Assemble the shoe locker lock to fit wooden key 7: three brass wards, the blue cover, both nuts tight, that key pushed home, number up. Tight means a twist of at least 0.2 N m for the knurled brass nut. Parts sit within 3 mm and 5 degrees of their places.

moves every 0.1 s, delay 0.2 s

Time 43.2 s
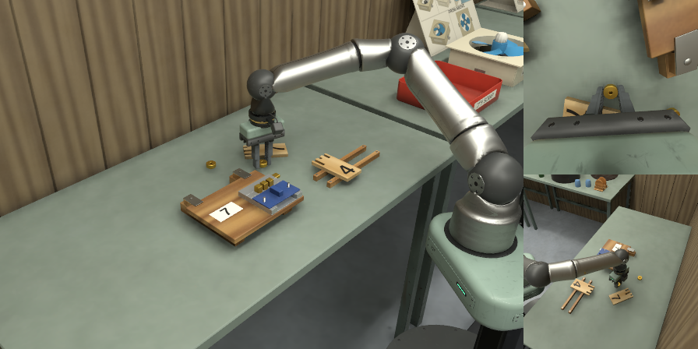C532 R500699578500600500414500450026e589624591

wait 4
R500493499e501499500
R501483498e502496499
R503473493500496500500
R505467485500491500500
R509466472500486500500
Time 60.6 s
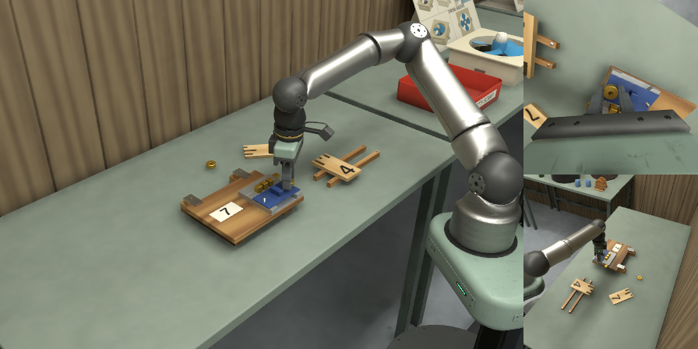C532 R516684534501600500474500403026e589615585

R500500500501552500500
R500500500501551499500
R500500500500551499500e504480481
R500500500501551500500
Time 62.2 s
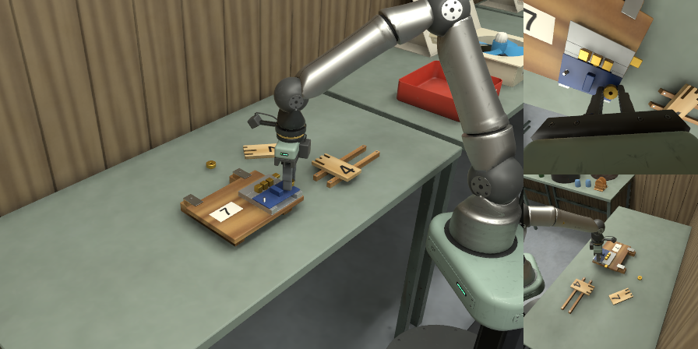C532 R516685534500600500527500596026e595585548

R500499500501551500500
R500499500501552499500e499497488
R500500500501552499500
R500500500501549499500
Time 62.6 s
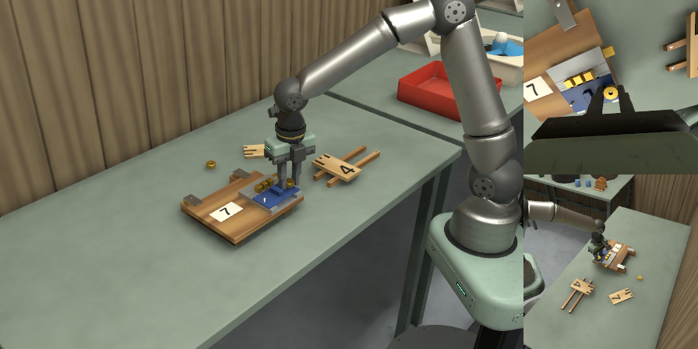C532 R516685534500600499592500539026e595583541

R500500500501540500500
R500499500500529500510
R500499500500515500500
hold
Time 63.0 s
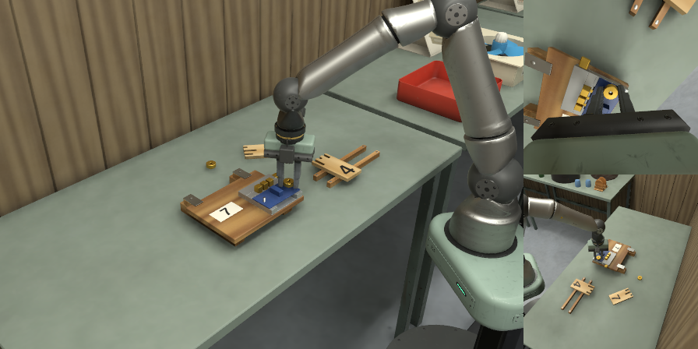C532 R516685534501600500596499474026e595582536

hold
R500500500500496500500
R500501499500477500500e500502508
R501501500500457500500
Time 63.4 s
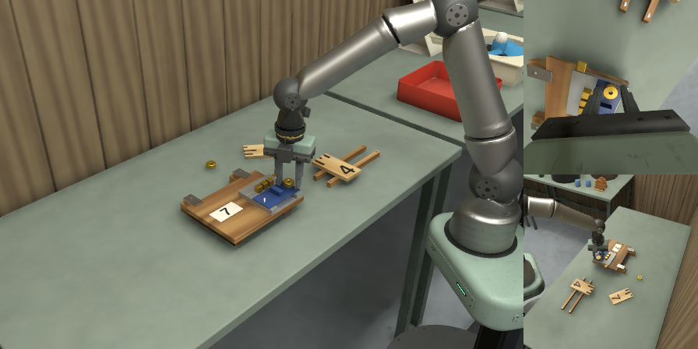C532 R516684534500600500594499467036e595581535

R501500501500448500500
R501500500500446500500e500503514
R500500500499446500500
R500500501499446500500
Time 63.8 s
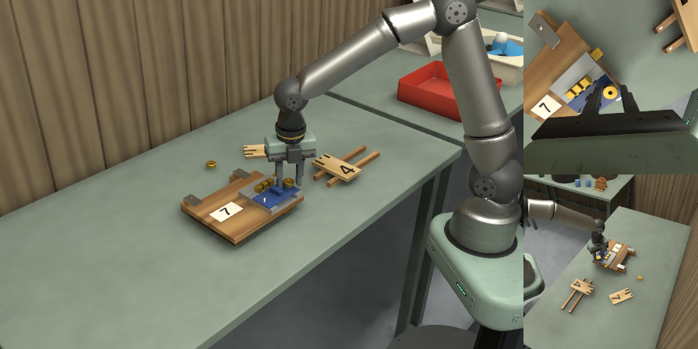C532 R516684533500600500595500530036e595582539

R500500500500446500500e500506517
R500500500500446500500
R501500501500446500500
R500500500500446500500e500509521
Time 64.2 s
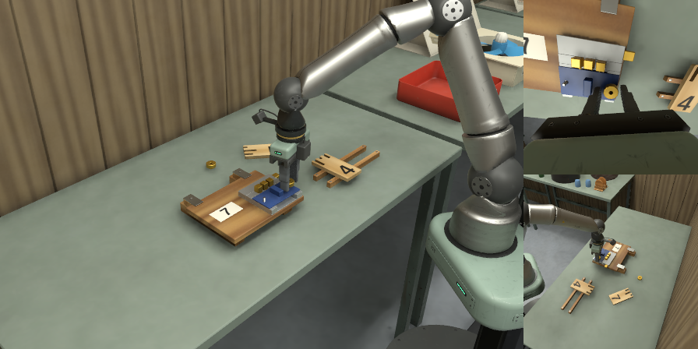C532 R516684534501600500542500591036e595584546

R500501500499446500500
R500501501499446500500
R500500500500446500500e498513523
R500500501500446500500
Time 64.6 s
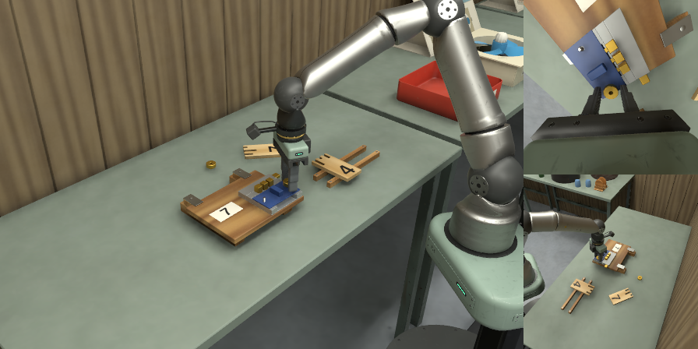C532 R516685534501600500470501595036e595588555

R499500501500446500500
R499500500500446500500e496519526
R499500500499446500500
R500501501499446500500
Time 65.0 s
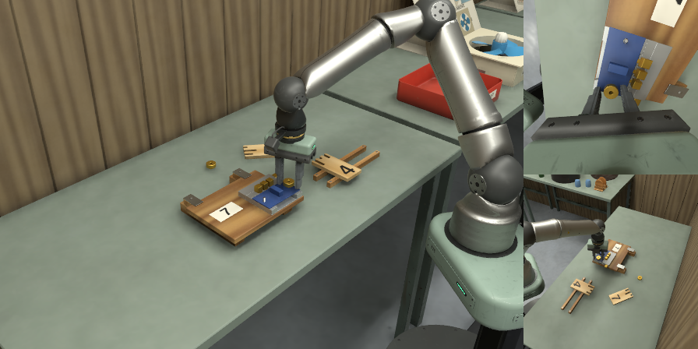C532 R516684534501600500405501532036e595594565

R500500500500446500500e495522522
R500500500500446500500
R499501500499447500500
R499501499499447500500e493525518
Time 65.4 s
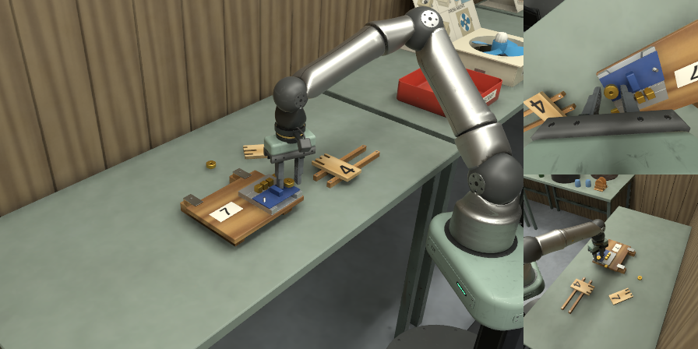C532 R516684534501600500413501451036e593604576

R500500499500446500500
R500500499500447500500
R500500499500454500500e494521512
R500500500499464500500
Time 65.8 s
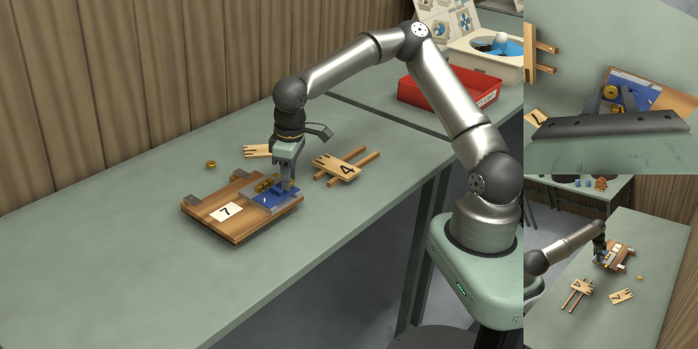C532 R516684534501600500467500406036e590614584

R500500500499480500500
R500501500500494500500
hold
R500500500500500500465
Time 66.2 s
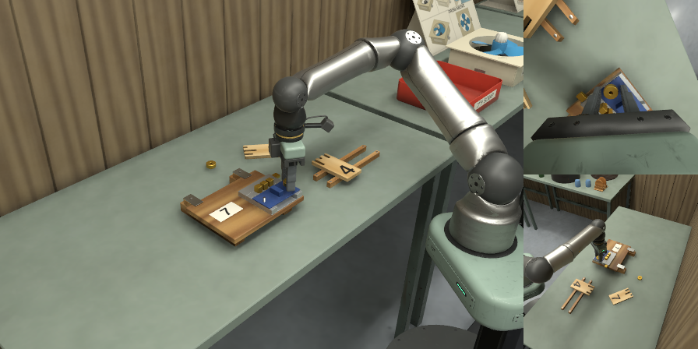C532 R516684534501600499521499402036e588621588

hold
hold
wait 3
R500500500500524500500
R500500500501547500500e505481490
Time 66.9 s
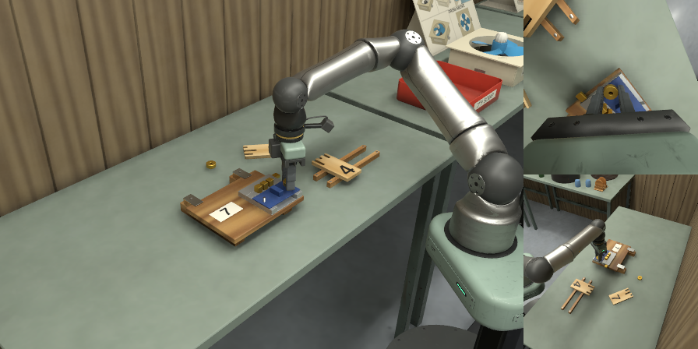C532 R516685534501600500521500402026e588621588

R500500500501553500500
R500500500501553500500
R500500500501554500500
R500500501501555500500e506477482
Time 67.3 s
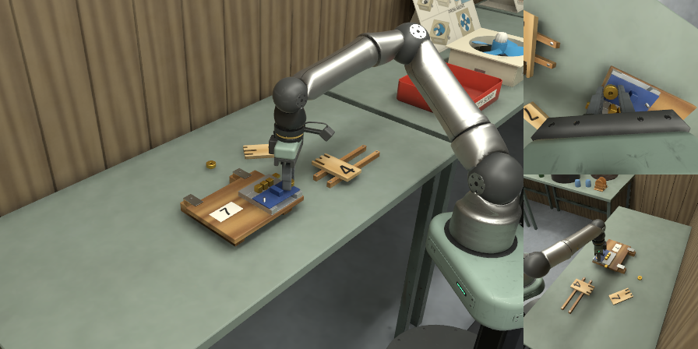C532 R516685534501600500466500406026e590615584

R500500501501554499500
R500500500501554499500
R500500500501554499500
R500500500501554500500e504480478
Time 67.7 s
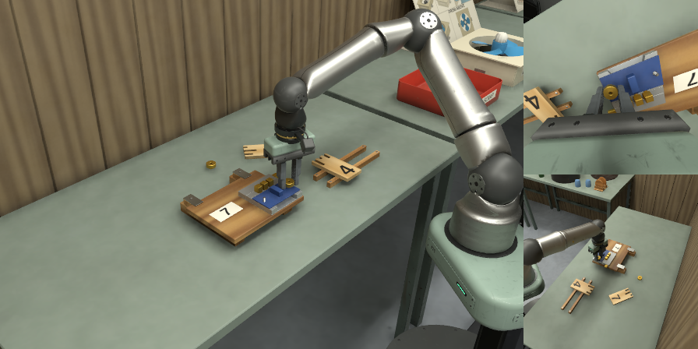C532 R516685534501600499407500462026e592604577

R500500500501554500500
R501500500501554500500
R501500500501554499500
R501500500500554499500e502487477
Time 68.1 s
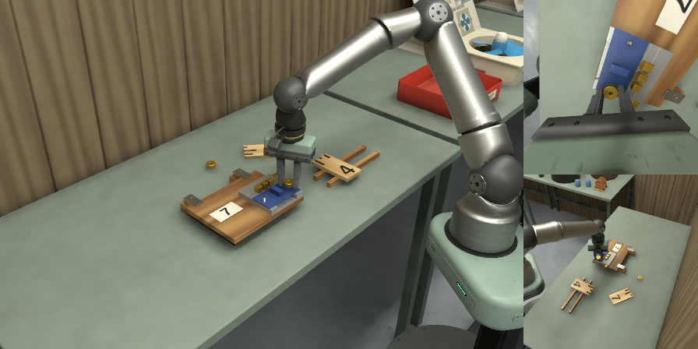C532 R516685534500600500410501543026e594595566

R501500500500554500500
R501500500501554500500e501489479
R501500500501554499500
R501499500500554499500
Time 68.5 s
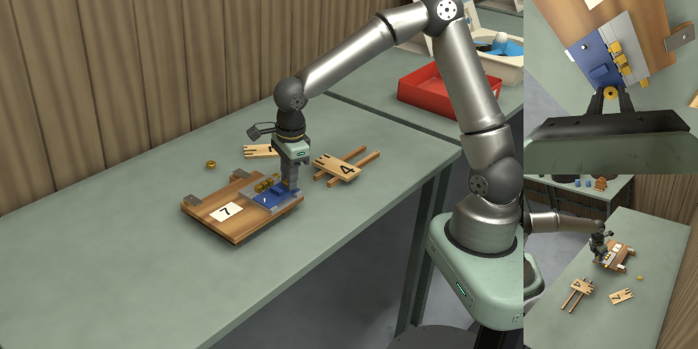C532 R516685534500600499472501596026e595588555

R501499500501554499500
R501499500501554499500e499495484
R501499500501554500500
R501499499501554500500
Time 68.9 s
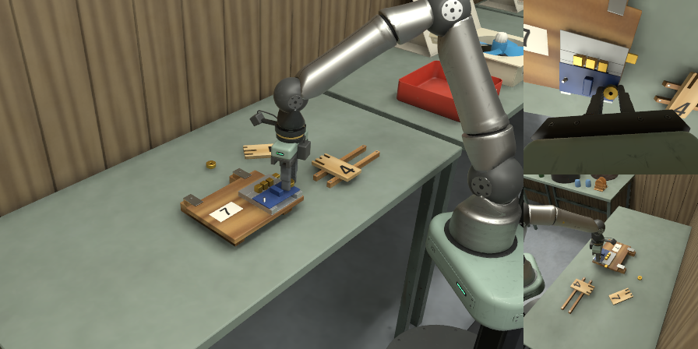C532 R516685534501600499552500585026e595584546

R501499499500554499500
R500499499500553499500e499498490
R500499499501546499500
R500499499500536499510
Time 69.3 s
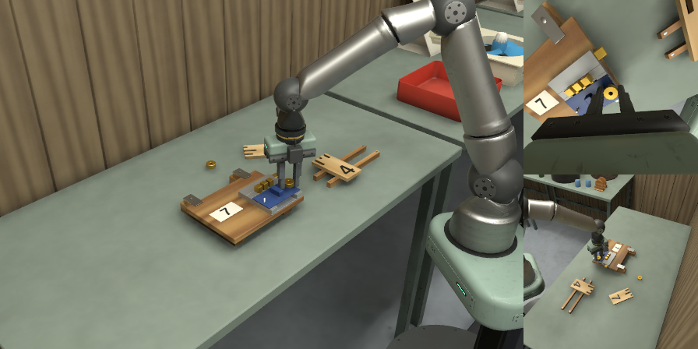C532 R516685534500600500596500529026e595582539

R500499499500520500500
hold
R500501500500501499500
R500501501500496499500
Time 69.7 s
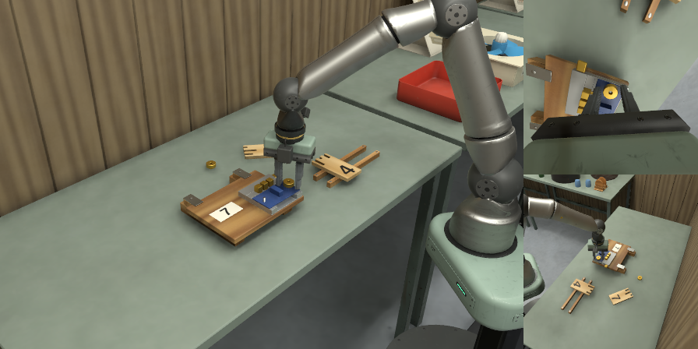C532 R516685533500600500594500466036e595582536

R501500500500478500500
R501500500500459500500e502502510
R500500500500450500500
R500500501499449500500
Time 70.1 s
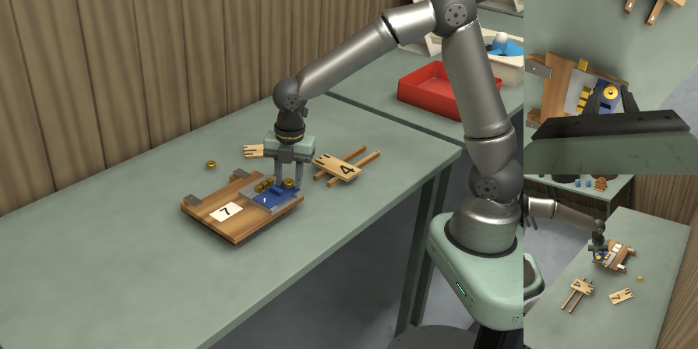C532 R516685533501600500598499479036e595582536

R501500500499449500500e501503514
R500500500500449500500
R500500500500449500500
R500500500499449500500e501506518
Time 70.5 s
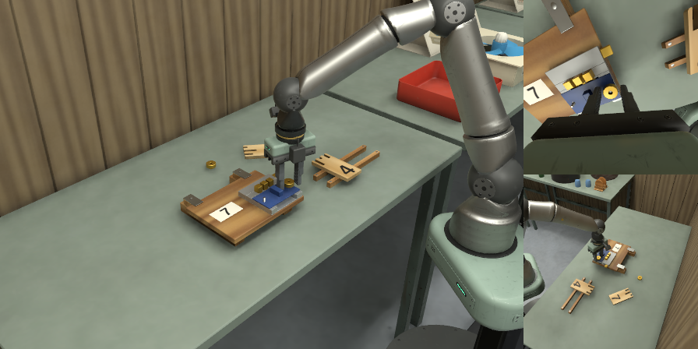C532 R516685534501600500585499553036e595583542

R501501501499449500500
R500501501500449500500
R500500500500449500500e500509520
R500500501499449500500
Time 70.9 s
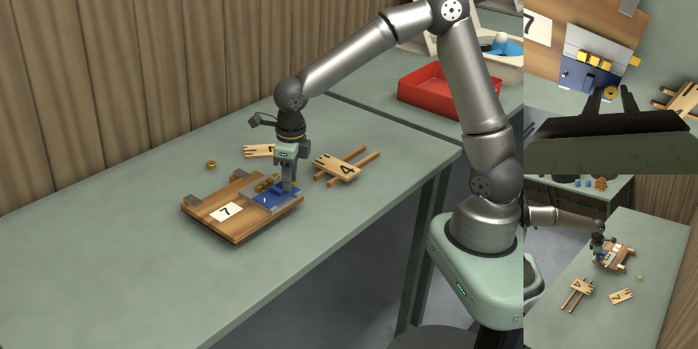C532 R516685534501600500522500598036e595585549

R500500501499450500500
R500500500500450500500e498513523
R500500500500449500500
R500500501499449500500
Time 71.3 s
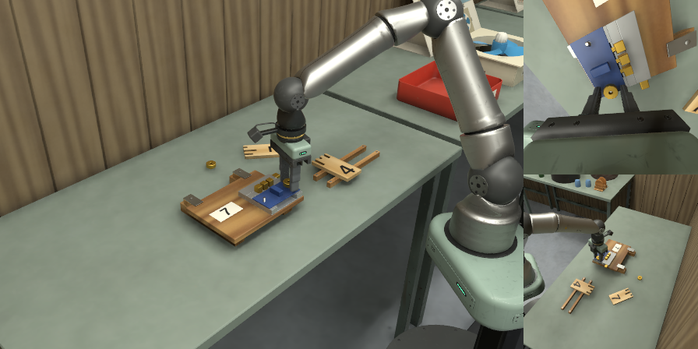C532 R516685534501600500446501584036e595590558

R499500500499449500500e496518524
R499501501500449500500
R499501500500449500500e495521523
R500500499500449500500
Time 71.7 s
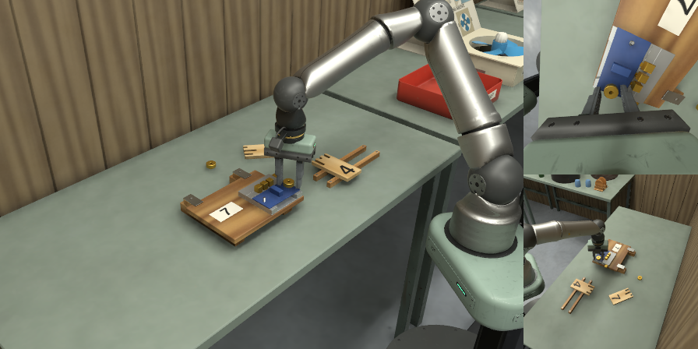C532 R516685534501600499402501522036e594597569

R500500500499449500500
R500500499499449500500e495523519
R499501500499449500500
R499500500500449500500
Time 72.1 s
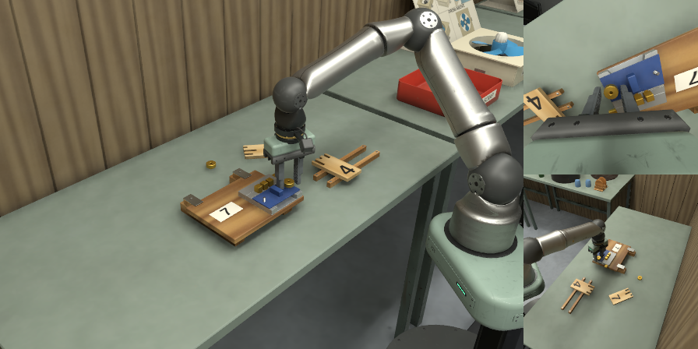C532 R516685534501600500416501446036e592606578

R500500499500449501500e494522515
R500500499499451501500
R500501500499460500500
R500500500500472500500
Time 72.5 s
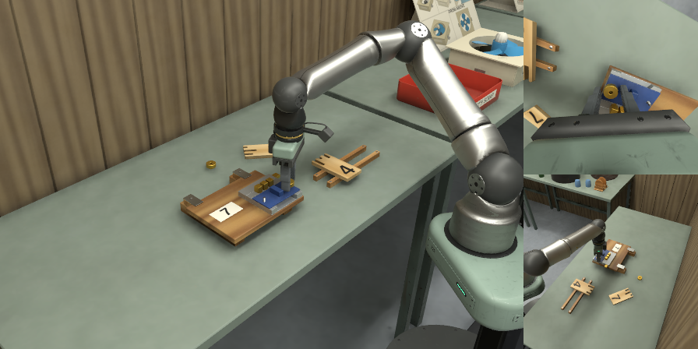C532 R516684534501600500470500405036e589616585

R500500500500485500500
hold
hold
R500500500500500500465
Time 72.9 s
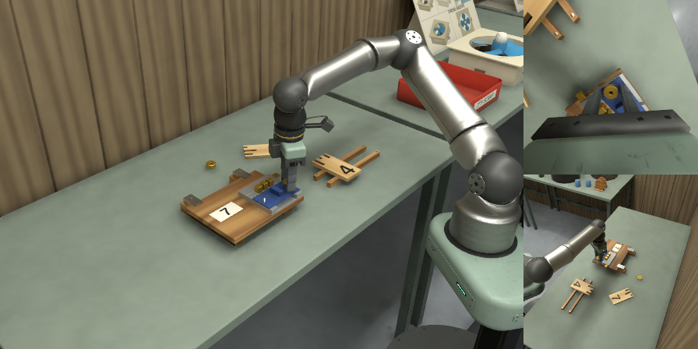C532 R516685534500600500523499403036e588621588

hold
hold
R500500500
hold
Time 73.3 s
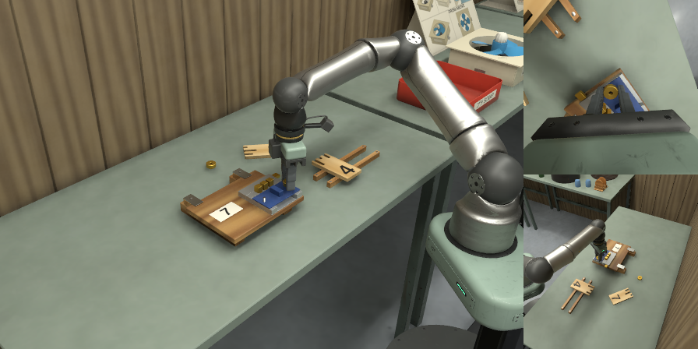C532 R516685534501600499525499403026e588621588

hold
R500500500501524500500e502492496
R500500500501547500500
R500500500501553500500
R500500500501554499500e506477485
R500500500501554499500
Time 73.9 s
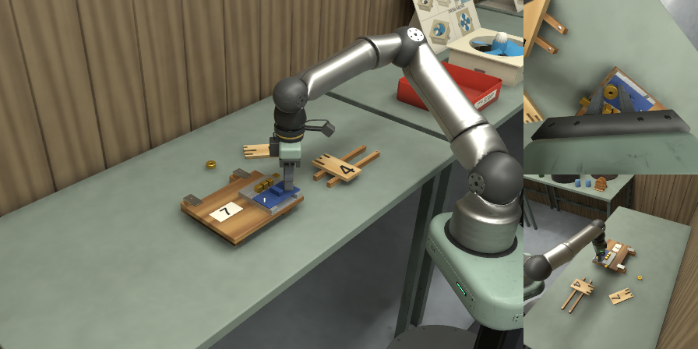C532 R516685534500600499489500401026e589617586

R500500500501554500500
R500500500501554500500e506477481
R500500500501554499500
R500500500501554499500
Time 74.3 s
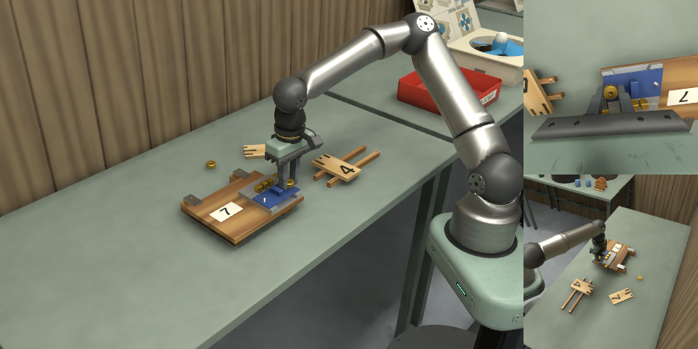C532 R516685534501600499426500433026e592607579

R500500500501554500500e504479477
R500500500501554500500
R500500500501554499500
R501500500501554499500e502484476
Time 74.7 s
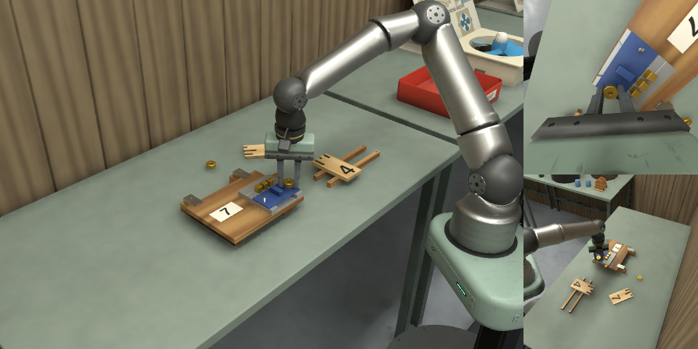C532 R516685534500600500402501520026e594597569

R501500500500554500500
R501500500500554500500
R501500500501554500500e501488477
R501500500501554499500
